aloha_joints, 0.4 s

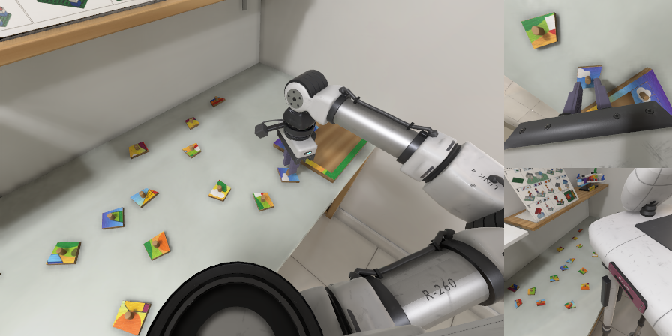R joints 88 98 -83 121 100 -91 -66, 605 -184 48, 1 0 -100, 99 16 1, 23. Torso joints 481. Base. Camera 245 -14 507, 62 -11 -77, -18 -98 0
[1.543, 1.705, -1.451, 2.120, 1.747, -1.595, -1.144, 0.21, 0.481, 0.000, 0.000, 0.000]

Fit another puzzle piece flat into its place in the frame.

[1.543, 1.675, -1.492, 2.130, 1.700, -1.576, -1.140, 0.21, 0.481, 0.000, 0.000, 0.000]
